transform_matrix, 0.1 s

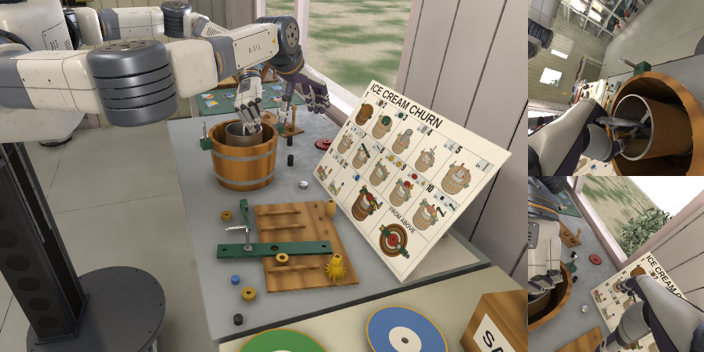R 655 -123 1013, 0 0 -100, 80 60 0, 96, tips 15 -12 123, 21 106 124, 4 106 125, -13 107 122, -28 104 102. L 570 -4 924, 34 -23 -91, 49 87 -4, 2, tips 16 -33 125, 16 -57 126, 7 -44 66, -10 -42 58, -22 -41 53. Base. Camera 431 -895 1341, 15 83 -53, 98 -18 0
right matrix: -0.602 0.798 0.000 0.655 0.798 0.602 -0.002 -0.123 -0.001 -0.001 -1.000 1.013; gripper: 0.096; thumb: 0.015 -0.012 0.123; index: 0.021 0.106 0.124; middle: 0.004 0.106 0.125; ring: -0.013 0.107 0.122; little: -0.028 0.104 0.102
left matrix: -0.805 0.490 0.335 0.570 0.435 0.871 -0.229 -0.004 -0.404 -0.038 -0.914 0.924; gripper: 0.002; thumb: 0.016 -0.033 0.125; index: 0.016 -0.057 0.126; middle: 0.007 -0.044 0.066; ring: -0.010 -0.042 0.058; little: -0.022 -0.041 0.053
base: 0.000 0.000 0.000

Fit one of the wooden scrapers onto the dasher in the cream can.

right matrix: -0.602 0.798 0.000 0.655 0.798 0.602 -0.002 -0.123 -0.001 -0.001 -1.000 1.012
left matrix: -0.804 0.490 0.337 0.570 0.438 0.871 -0.221 -0.005 -0.402 -0.030 -0.915 0.924; gripper: 0.000; thumb: 0.016 -0.039 0.123; index: 0.017 -0.050 0.124; little: -0.021 -0.041 0.053
